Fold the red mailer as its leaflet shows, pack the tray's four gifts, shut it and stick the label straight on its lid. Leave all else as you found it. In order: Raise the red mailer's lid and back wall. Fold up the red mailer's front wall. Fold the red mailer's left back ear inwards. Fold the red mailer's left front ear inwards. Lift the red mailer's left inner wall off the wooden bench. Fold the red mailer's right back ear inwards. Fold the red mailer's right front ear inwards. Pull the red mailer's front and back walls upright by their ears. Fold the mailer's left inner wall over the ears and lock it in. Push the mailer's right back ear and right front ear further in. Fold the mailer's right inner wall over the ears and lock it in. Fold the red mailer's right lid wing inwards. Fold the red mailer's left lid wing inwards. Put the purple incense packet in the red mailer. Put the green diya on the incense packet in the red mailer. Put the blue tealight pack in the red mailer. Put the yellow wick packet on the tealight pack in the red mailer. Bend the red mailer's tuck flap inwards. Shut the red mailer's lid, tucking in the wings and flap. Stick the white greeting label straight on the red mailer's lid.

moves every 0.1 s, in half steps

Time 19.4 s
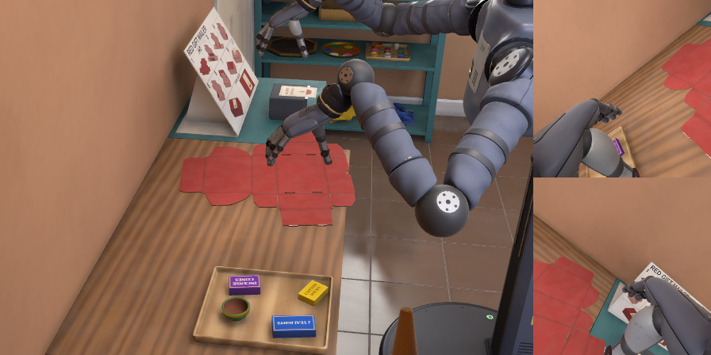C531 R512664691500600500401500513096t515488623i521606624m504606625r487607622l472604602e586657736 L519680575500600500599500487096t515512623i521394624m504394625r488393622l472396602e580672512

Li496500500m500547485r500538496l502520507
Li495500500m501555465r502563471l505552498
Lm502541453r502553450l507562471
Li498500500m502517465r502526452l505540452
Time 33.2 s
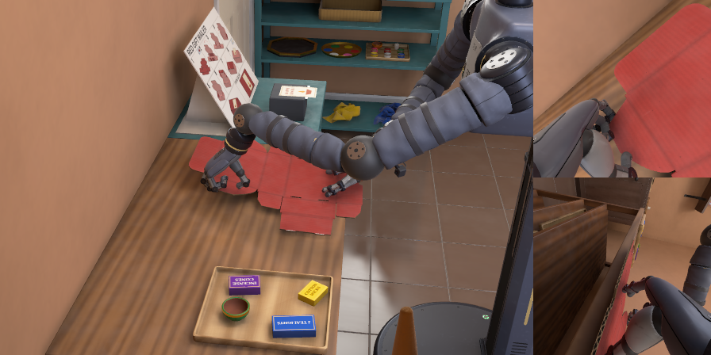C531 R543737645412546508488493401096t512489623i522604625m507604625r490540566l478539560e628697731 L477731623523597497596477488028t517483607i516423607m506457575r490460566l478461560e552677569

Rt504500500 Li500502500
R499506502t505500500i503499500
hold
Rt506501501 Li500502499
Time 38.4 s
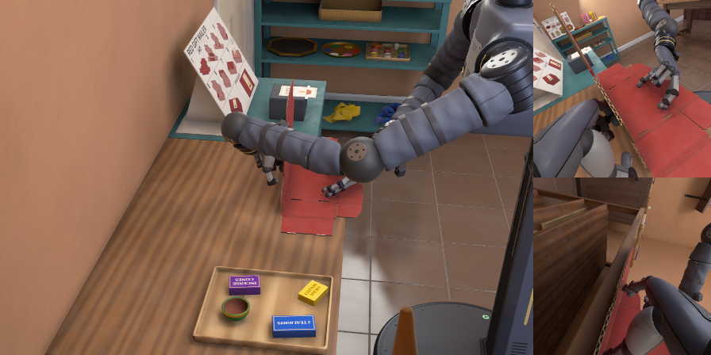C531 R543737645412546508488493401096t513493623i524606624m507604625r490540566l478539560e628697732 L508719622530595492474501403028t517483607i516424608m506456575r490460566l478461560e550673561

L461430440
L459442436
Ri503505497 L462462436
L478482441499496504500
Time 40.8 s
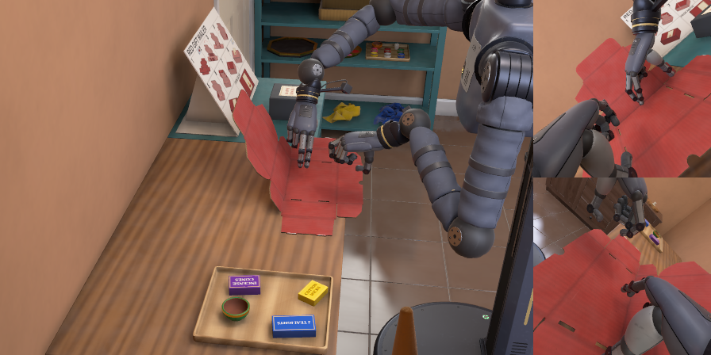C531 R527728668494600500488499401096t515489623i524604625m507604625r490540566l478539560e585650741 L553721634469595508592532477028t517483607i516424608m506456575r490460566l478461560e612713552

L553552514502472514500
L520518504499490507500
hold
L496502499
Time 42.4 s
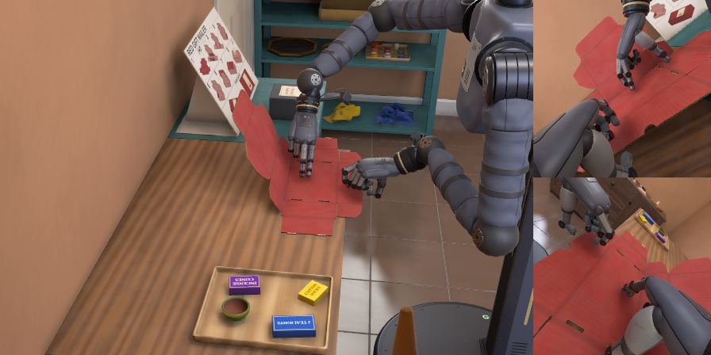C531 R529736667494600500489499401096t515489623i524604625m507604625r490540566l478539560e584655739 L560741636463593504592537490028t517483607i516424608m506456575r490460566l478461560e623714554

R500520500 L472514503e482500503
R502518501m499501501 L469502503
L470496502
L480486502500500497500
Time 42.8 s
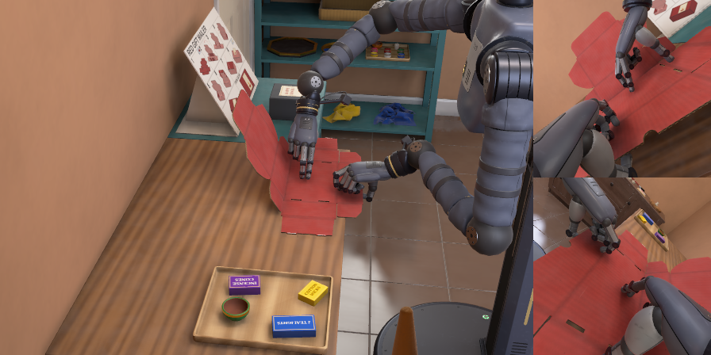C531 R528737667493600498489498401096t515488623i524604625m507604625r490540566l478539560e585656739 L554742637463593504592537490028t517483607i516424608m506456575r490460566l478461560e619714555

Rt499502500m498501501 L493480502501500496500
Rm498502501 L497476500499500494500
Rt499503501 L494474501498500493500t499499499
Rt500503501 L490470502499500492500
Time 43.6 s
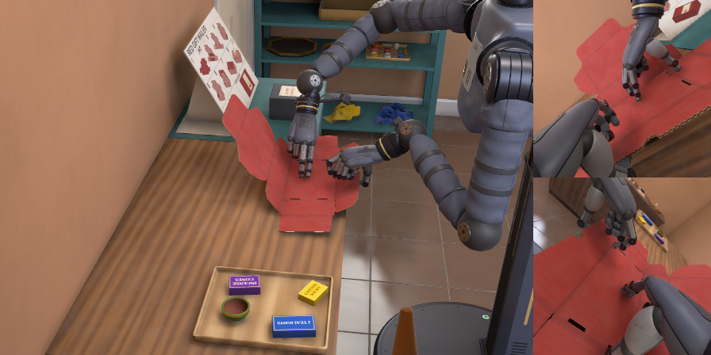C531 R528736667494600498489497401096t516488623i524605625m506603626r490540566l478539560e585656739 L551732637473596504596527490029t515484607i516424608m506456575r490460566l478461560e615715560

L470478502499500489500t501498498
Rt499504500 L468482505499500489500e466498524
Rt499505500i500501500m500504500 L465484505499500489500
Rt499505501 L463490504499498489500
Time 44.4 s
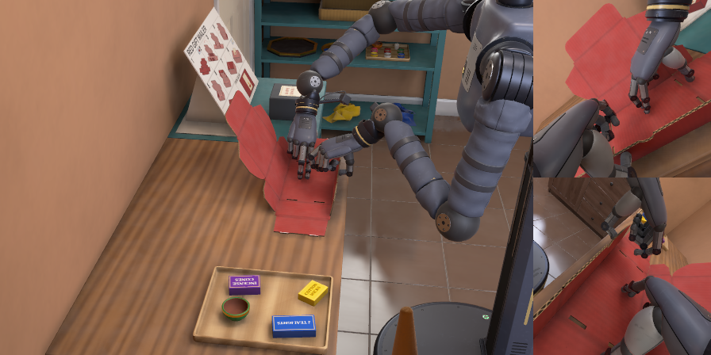C531 R528736667494600499489498401096t516490623i524604625m504606626r490540566l478539560e585656739 L541727638485599502598515489028t516482606i516424608m506456575r490460566l478461560e605714567

Rm503500500
Rt497504501m503500500 Li501504500
L492500501500500497500t500501500i501512500
Rm504499500 L483500502499500494500t501494499i501505498m500500499r500500499l501500499
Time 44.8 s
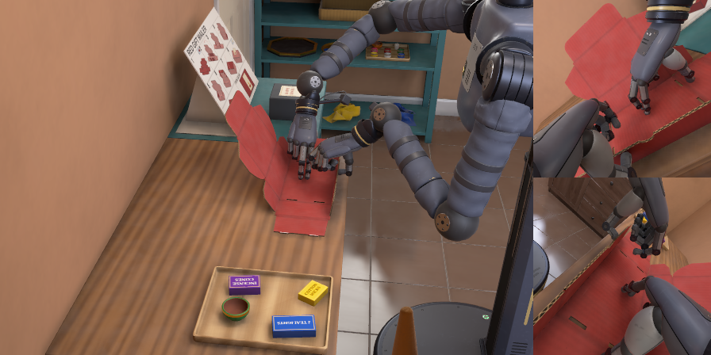C531 R528737667494600499488498401096t516490623i524604625m506607625r490540566l478539560e584656739 L541727638486599502598514489025t516483607i517431608m506456575r490460566l478461560e605714567

L476504504498498493500t501485496i502510495m500500497r500500497l501500497
Rm503498501 L472508503499498492500t502475492i503514491
L472512503499500492500t503476491i503515492m500500497r500500497l501500497e472494503
Rm502497501 L473516501t503481493i502513495m500500497r500500497l500500498e468492495
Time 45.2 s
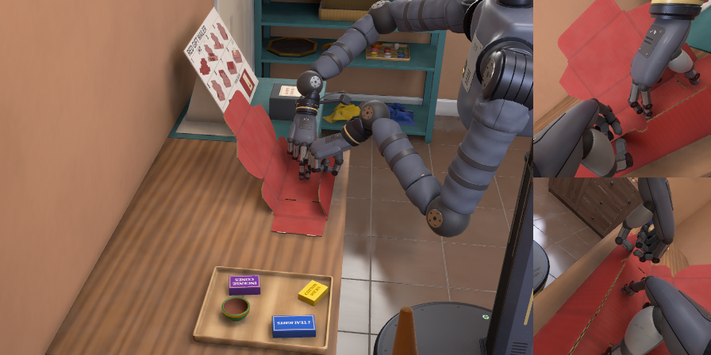C531 R528737667494600499489498401096t515490623i523605625m507607625r490540566l478539560e584656739 L536728639491600502599509489000t518462600i520446599m506456571r490460562l479461556e601713570

Rm501496501 L474520500498500496500t503486496i501508500m500500497r500500497l500500498e472492490
L480524499t501493500i500505502m500500497r500500497l500500498e478492492
Rm500496502 L486526499t499512506i498489508m500500502r500500502l500500502e488496493
Rm500495502 L490524500m500499504r500500503
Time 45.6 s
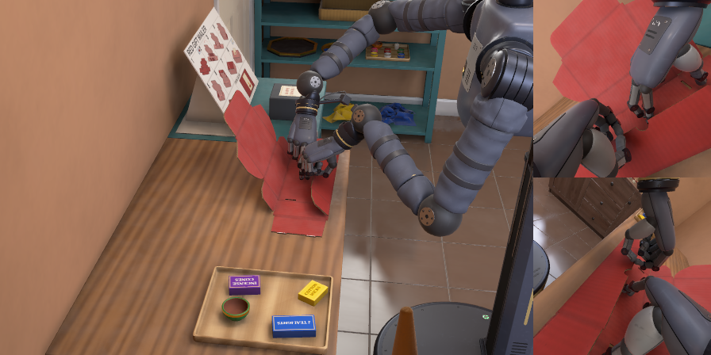C531 R528737667494600499489498401096t515490623i523605625m507606625r490540566l478539560e584656739 L532731639492600502599508489000t518463604i519444603m506456570r490460561l479461556e596712568

L493522499t500513505i498488506
Lt500507503m500500502r500500502l500500502
L497514497t500506504i499499500m500501502r500500502
Rm500494501 L501512498t500506504i500501500r500500502l500500502
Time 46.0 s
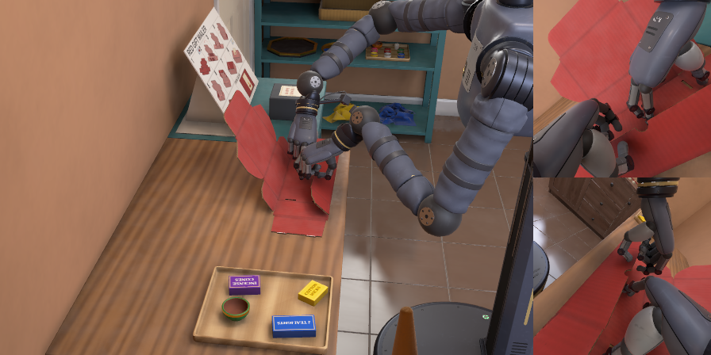C531 R528736667494600498489498401096t514490623i523605625m507606625r490540566l478539560e585656739 L531732639492600502599508489008t517469604i517434608m506456573r490460564l478461558e596711568

L514500496t500506504r500500502
L529486495
Rm500494502 L542478495499500504500t500503503
Rt499505501 L549482496501500508500
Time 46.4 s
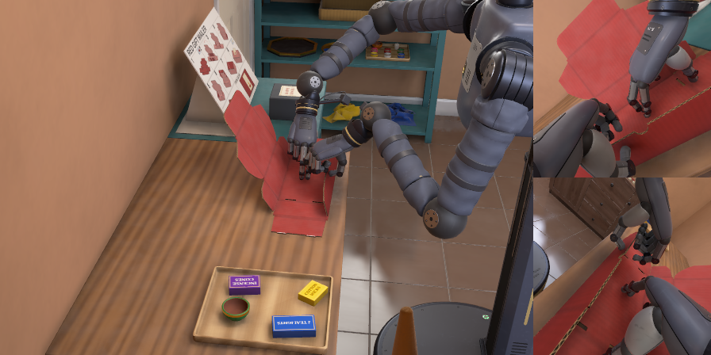C531 R528737667494600498489498401096t514490623i523605625m507606625r490540566l478539560e585656739 L539728638490600502599510489014t517475608i518435608m506457574r490460566l478461559e598712567

Rm500494502 L551492495501500511500t501499501
Rt500504501m500493502 L545494492502500514500t501498500
L526466487501504508500t500497498e506500479
Rm499493501 L504440475499512502500t500497498
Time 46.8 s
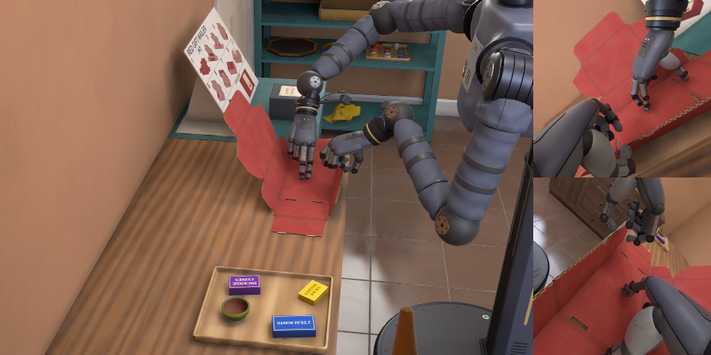C531 R528736667494600498489497401096t514490623i523605625m507605625r490540566l478539560e585656739 L547722636482598503598518487012t518473608i518435608m506457574r490460566l478461559e604714562

L485446465498528499500
Rm499493501 L474464456498542496500t500499499
L470472451498546496500
Rt501505501m500492502 L470472451500548497500
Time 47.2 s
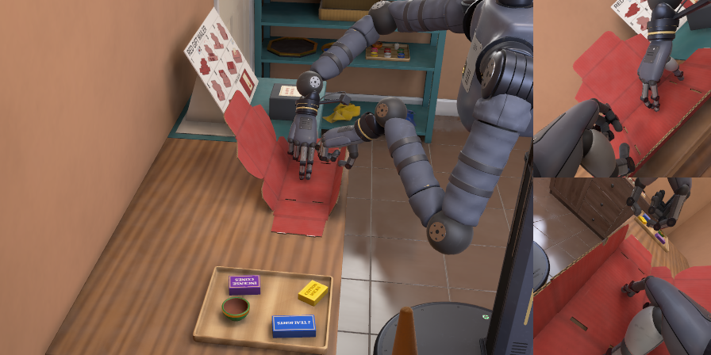C531 R528737667494600498490497401096t514489623i523605625m506605625r490540566l478539560e585656739 L542714626486599506589516458010t518471607i518435608m506457574r490460566l478461559e596709549

Rt501505501 L472474452500548497500
L472474452500548497500
L471474453500548497500
L472476455500544497500
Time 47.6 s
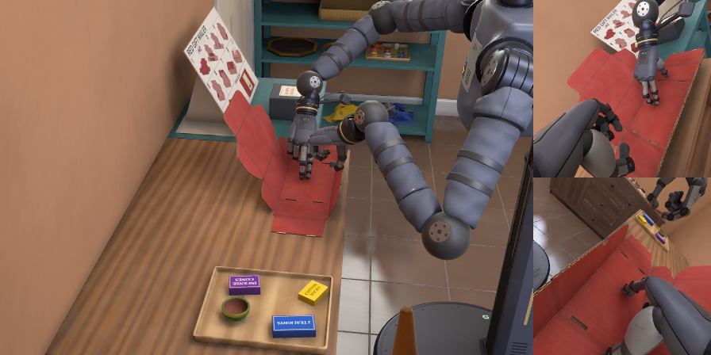C531 R528736667494600498490497401096t515490623i523605625m507605625r490540566l478539560e585656739 L536707615490599510568514428010t518471606i518435608m506457574r490460566l478461559e589697529

L483484473500528497500e481458454
L493496492e492482481
Rm499491501
hold
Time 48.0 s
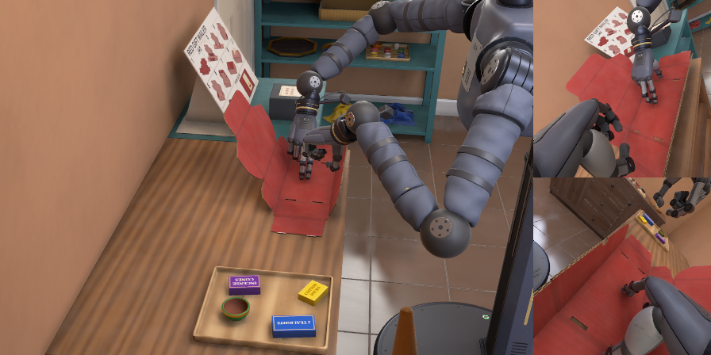C531 R528736667494600498490498401096t515491623i523605625m506605625r490540566l478539560e585656739 L535706613491599511562514423010t518471606i518435608m506457574r490460566l478461559e586692523

hold
Rt501503500
L497502503
hold
Rt502504501 L496502502
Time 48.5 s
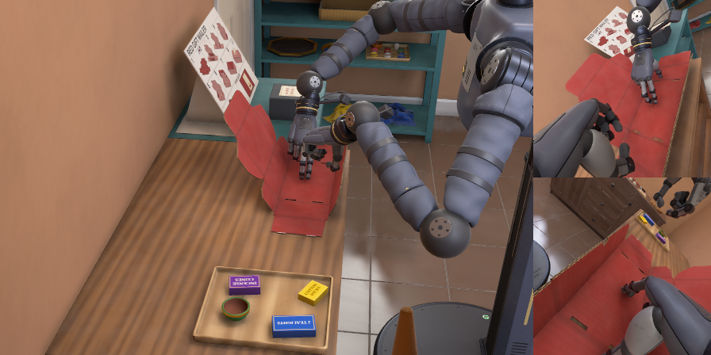C531 R528736667494600498490498401096t515490623i523605625m506604625r490540566l478539560e584656739 L535706613492599510562513423010t518471606i518435608m506457574r490460566l478461559e586692523

hold
hold
hold
Rm499492502
hold
Rt502504501m499493502
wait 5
Rm500494502
hold
hold
hold
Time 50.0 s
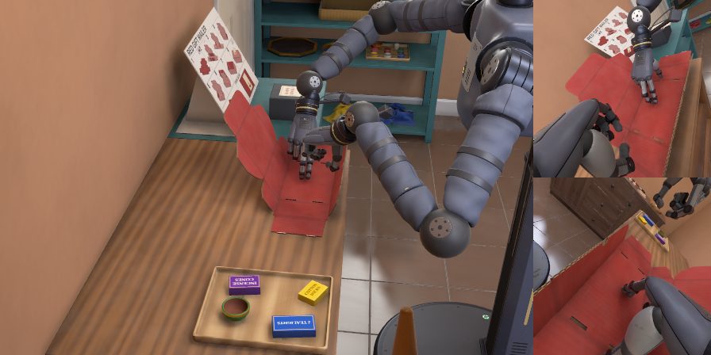C531 R528736667494600498490497401096t515490623i523605625m506604626r490540566l478539560e585656739 L534706613492599511562513423010t518471606i518435608m506457574r490460566l478461559e586692523

Rm499494501
hold
hold
hold
Rm499495501
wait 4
Rt503504501
hold
hold
hold
Rm499495501 Lt507496502i499493503m500500504
Rm499496501 Lt531481501i499473510m499495524r500502510l500500502
Lt545463491i501441502m497457550r497482543l498496525
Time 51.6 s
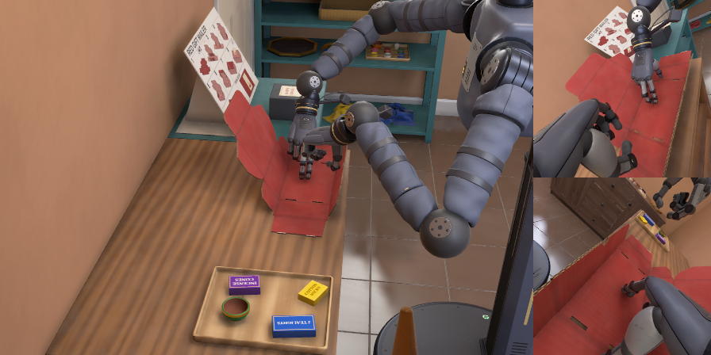C531 R528736667494600498490498401096t515490623i523605625m506604625r490540566l478539560e584656739 L534706613492599511562513423010t528466609i517426613m507457582r490461568l478461560e586692523

Lt539449477i508438490m494404533r494433551l489466544
Lt514445467i508453480m498400502r493400521l485428530
Lt494459473i508478485m503435477r495419493l485425502
Lt491480486i504494494m504487491r498462482l488454485
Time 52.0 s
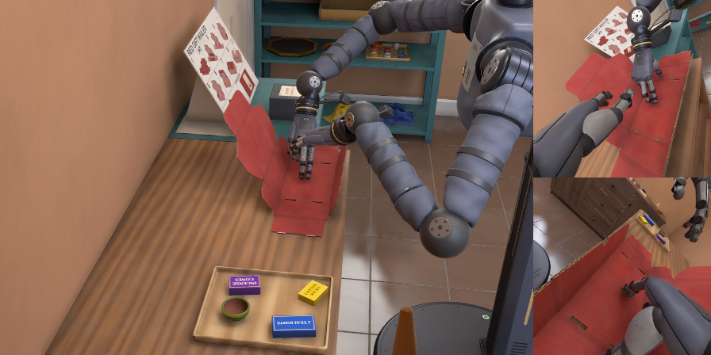C531 R528736667494600498490498401096t515490623i523605625m506604625r490540566l478539560e584656739 L534706613492599511562513423033t567404578i525359600m502354609r483369610l464396600e586692523

Lt491495500i502503502m502504503r500489491
Lt495506509i502512511m501539519r501514509l498499499
Lt489513515i502517514m501588503r504567515l504533515
Lt482519516i502526518m501597459r507599482l513573501
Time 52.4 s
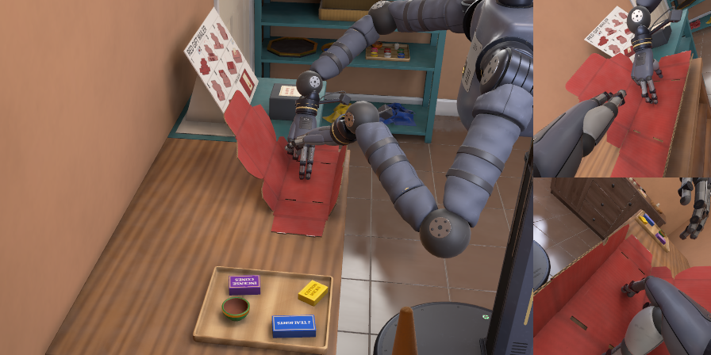C531 R528736667494600498490498401096t515490623i523605625m506604625r490540566l478539560e584656739 L534706613492599511562513423006t555404584i528370609m505398626r484385617l462389596e586692523

Lt479516511m500563442r506579448l516575468
Lt485510504r504533442l507545452
Lt491502499i500505502l506510465
Lt498503500m500500493r500499490l504500490
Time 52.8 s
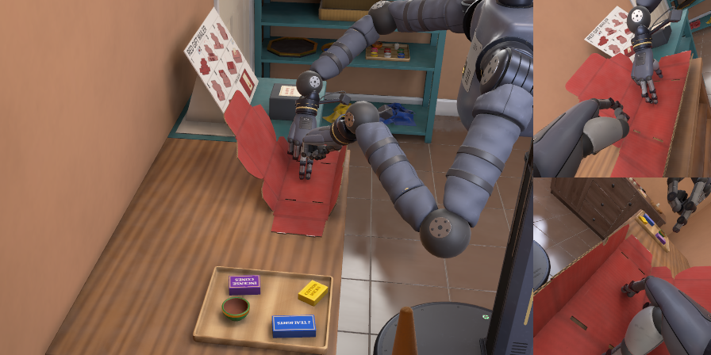C531 R528736667494600498490498401096t515490623i523605625m506604625r490540566l478539560e584656739 L534706613492599511562513423000t534420594i529389621m505461569r490463561l477463559e586692523

Lt499503501i500501500m500499495l501499496
L485508496503504500500
Rm499496502 L446526475507520501500t500501501
L411542451510532500500
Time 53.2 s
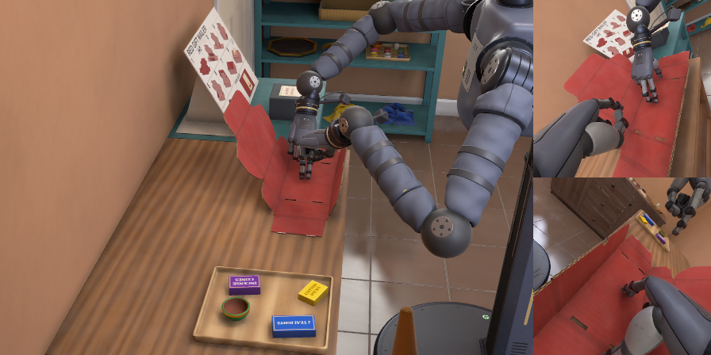C531 R528736667494600498490498401096t515490623i523605625m506604625r490540566l478539560e584656739 L530709611492599513557515419000t533422595i529390621m505460564r490463559l478462555e586690521

Rt503503501 L393546442514536501500
L391546443514536501500e470488509
L397544446513534503500
Rm499497501 L404546453512532502500
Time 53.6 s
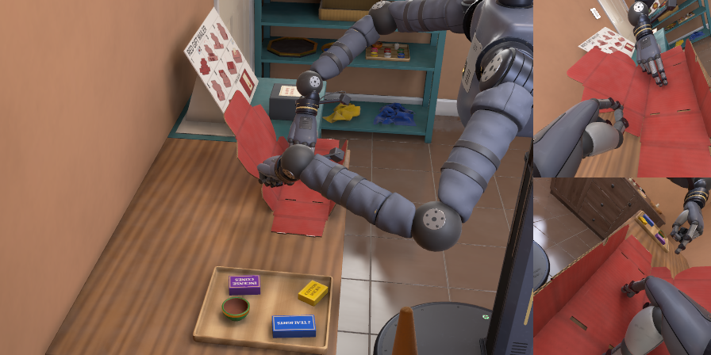C531 R528736667494600498490497401096t515490623i523605625m506604626r490540566l478539560e585656739 L507718599497597525534524409000t533422595i529390621m505460564r490463559l478462555e579686522

L413562481509524502500
L430578510504512501500
L476574524500504500500
L517556527
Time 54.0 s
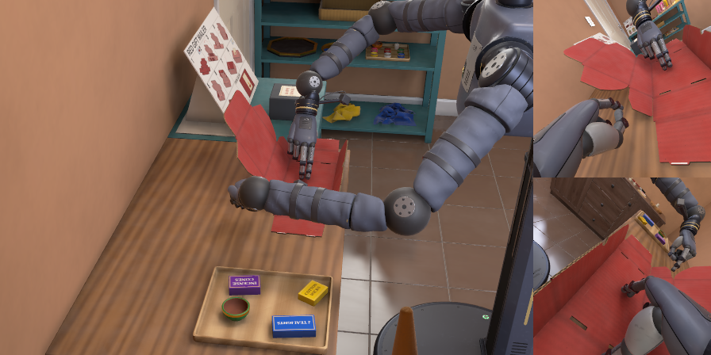C531 R528736667494600498490497401096t515490623i523605625m507604626r490540566l478539560e585656739 L494732600500595530523529407000t533422595i529390621m505460564r490463559l478462555e570688536

L533528516499496502500
Rm499497501 L535504508497492500500
L544490502495482493500
L557482505491474482500
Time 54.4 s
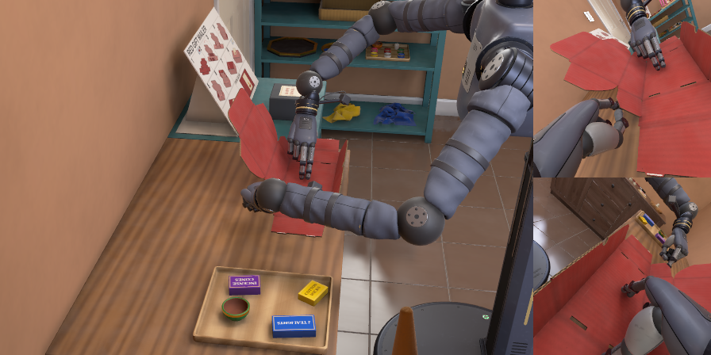C531 R528736667494600498490497401096t515490623i523605625m507604625r490540566l478539560e585656739 L502734602499596528530527409000t533422595i528390621m505460564r490463559l478462555e577691531

L564472513479472468500
L563466527468472454500
L551466541463472447500i502499500
L540472550460474447500
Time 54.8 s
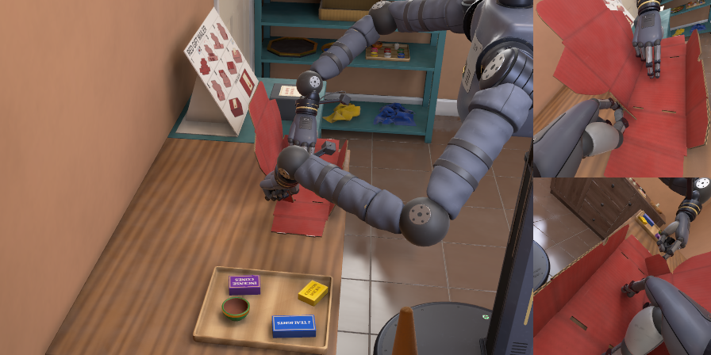C531 R528736667494600498490497401096t515490623i523605625m506604625r490540566l478539560e585656739 L517728606525596510553495415000t533422595i528391622m505460564r490463559l478462555e575687528

L528478558461476453500
L514484563463476463500
L502492561470476476500
L496498556479478488500
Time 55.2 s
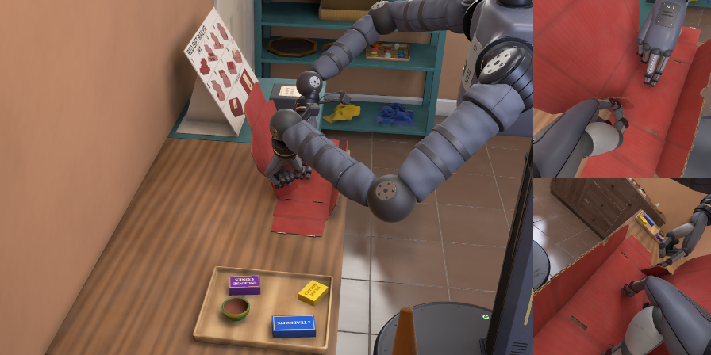C531 R528736667494600498490498401096t515490623i523605625m506604625r490540566l478539560e584656739 L522724618550586492561459433000t533422595i529391622m505460564r490463559l478462555e562684544

Rm499498500 L488506544489486494500i501498499
L481514531497496495500
L481514518
L487510510500500497500
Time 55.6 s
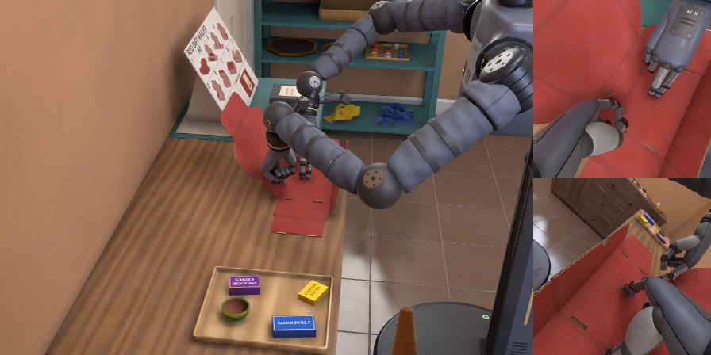C531 R528736667494600499490498401096t515490623i523605625m506605625r490540566l478539560e584656739 L519725625554584491563453439000t533422595i530390621m505460564r490463559l478462555e558683553

Rm499497501 L493504505i500499499
L497498500502500501500
Rm499497502 L502480488502500507500i499499499
L501458473504502511500i499499500
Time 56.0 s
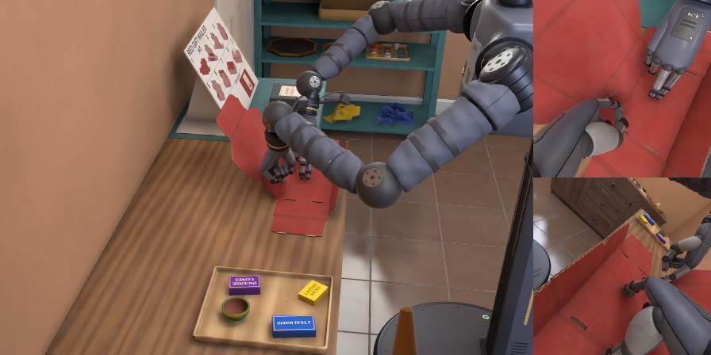C531 R528736667494600499490498401096t515491623i523605625m506605625r490540566l478539560e584656739 L519724624553585492564454439000t533422595i530390621m505460564r490463559l478462555e558683551

L479438452514514511500i499500500
L458432443522524508500
L465456461516518503500
L484488487
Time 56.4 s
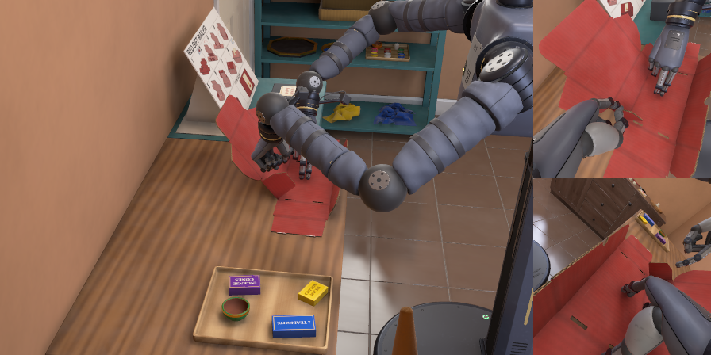C531 R528736667494600498490498401096t515490623i523605625m506604625r490540566l478539560e585656739 L513712615546589496559466426000t533422595i529390621m505460564r490463559l478462555e558679543

L496500502500502500500
hold
hold
hold
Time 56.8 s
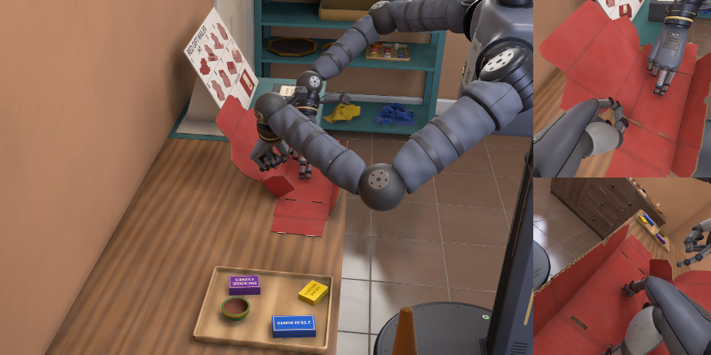C531 R528736667494600498490498401096t515491623i523605625m506604625r490540566l478539560e584656739 L513711615546589495558466426000t533422595i529390621m505460564r490463559l478462555e558679543

hold
L518504484506518518500
L538508466511536537500
Rm498497501 L548512456512544543500
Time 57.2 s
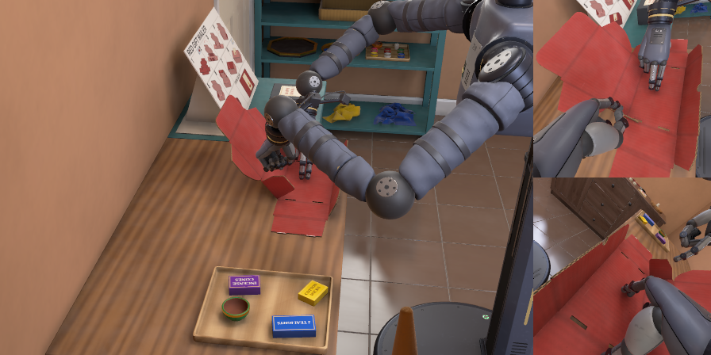C531 R528736667494600498490498401096t516491623i523605625m507605625r490540566l478539560e584656739 L517712611532594494551477417000t533422595i529390621m505460564r490463559l478462555e563681536

L548512456513544541500
L545512460513544541500
L545512460513544541500
L545512457513542541500
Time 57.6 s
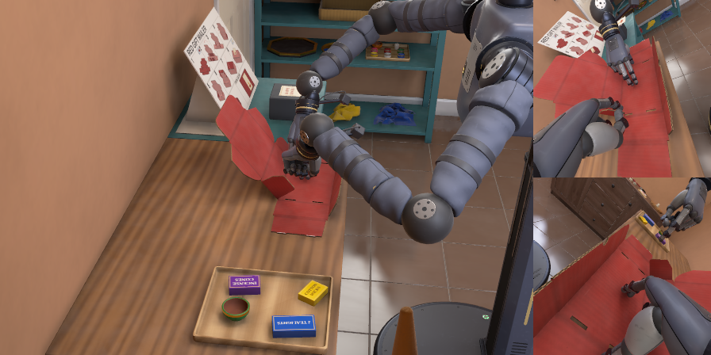C531 R528736667494600498490498401096t515491623i523605625m506604625r490540566l478539560e584656739 L526715602498600498524499403000t533422595i529390621m505460564r490463559l478462555e578681518

L545514457515542543500
L544514455513544544500
L544520458511542540500
Rm499498501 L550540473509530528500
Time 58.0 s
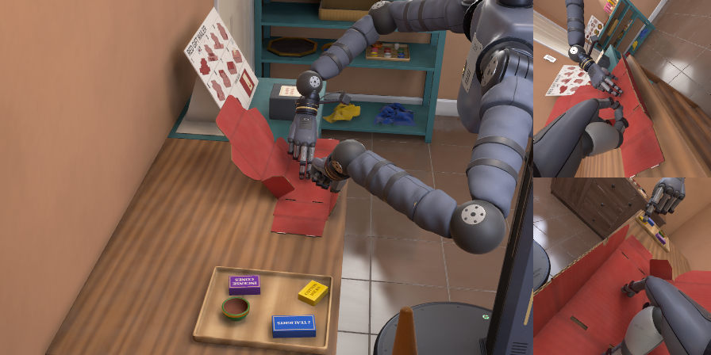C531 R528736667494600498490498401096t515490623i523605625m506604625r490540566l478539560e584656739 L536717592468594514490511401000t533422595i529390621m505460564r490463559l478462555e595673502

L550564489505516517500
L522580505
L489582514500502500500
L466556514500502497500
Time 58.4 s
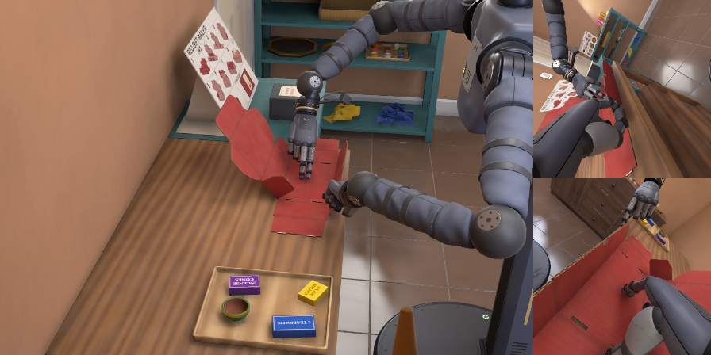C531 R528736667494600498490498401096t515491623i523605625m506604625r490540566l478539560e584656739 L541733593462591519482513402000t533422595i529390621m505460564r490463559l478462555e601677502

L457522509498500496500
L451500510498500490500
Rt502503500m499498501 L449490515497500485500i500501501
L452488528497500485500
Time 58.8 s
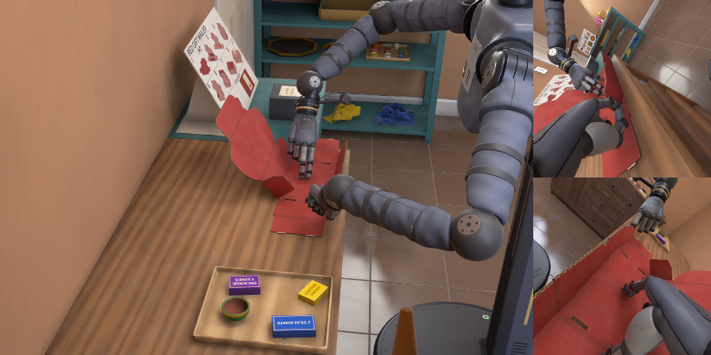C531 R528736667494600498490498401096t515491623i523605625m506604625r490540566l478539560e584656739 L531735595469593518482513402000t533422595i530390621m505460564r490463559l478462555e594682509

L459488539497500487500
Rm500497501 L470490547498498490500i499500500
L483494553499498494500i499499500
L497498552501500496500i499498500
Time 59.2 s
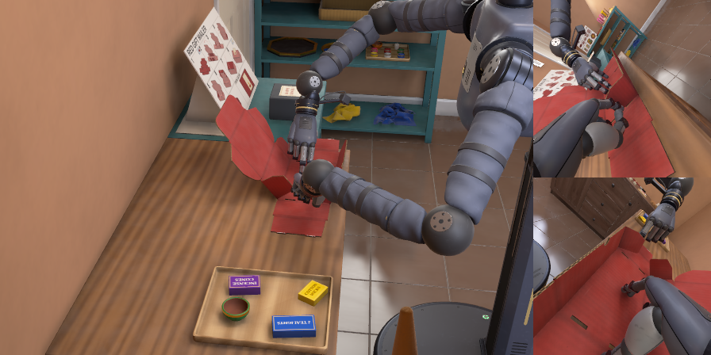C531 R528736667494600498490498401096t515491622i523605625m506605625r490540566l478539560e584656739 L525733605476596516483512402000t533422595i529392622m505460564r490463559l478462555e584686518

L510500549500500497500i499498499
L519504543i499498499
L525506539
L527508530i500497499
